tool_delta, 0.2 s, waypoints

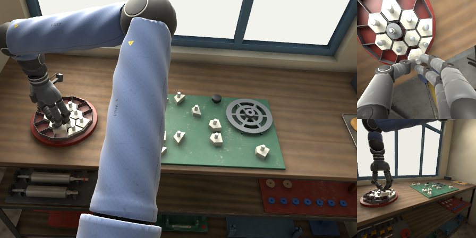R -373 875 748, 10 99 -7, 84 -12 -53, 0, tips 0 -12 176, 15 16 179, -15 6 176. Base. Camera 986, 6 74 67, 100 -7 0

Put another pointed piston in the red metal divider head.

R499496513501500500499t500506497i500491497m500500500 B500500500
